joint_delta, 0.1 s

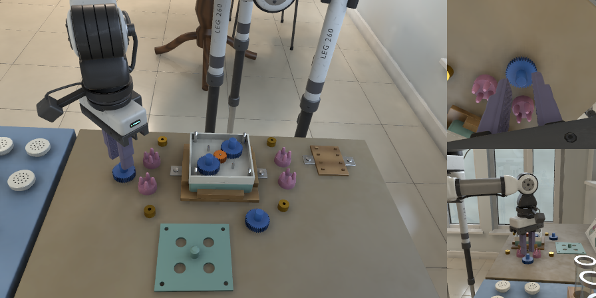R joints 67 97 -87 104 -82 91 -120, 719 -120 48, 0 1 -100, -38 -92 -1, 24. Torso joints 515. Base. Camera 1074 155 489, -70 -19 -69, -33 94 8

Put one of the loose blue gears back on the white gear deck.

R501488484504485487502500 B500500500
